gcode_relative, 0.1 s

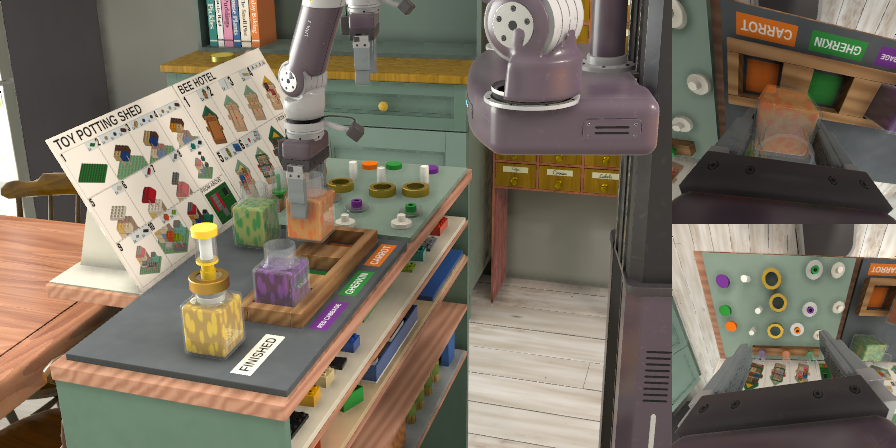R 365 -378 1135, 0 0 -100, 0 100 0, 94. L 429 -36 978, 1 0 -100, 21 98 0, 74. Base. Camera 120 1490 1534, 16 -92 -36, -99 -15 -4

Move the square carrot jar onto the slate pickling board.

T2 G91 G1 X-13.0 Y-12.2 Z-1.3 A0.0 B0.0 C0.0 S60.0
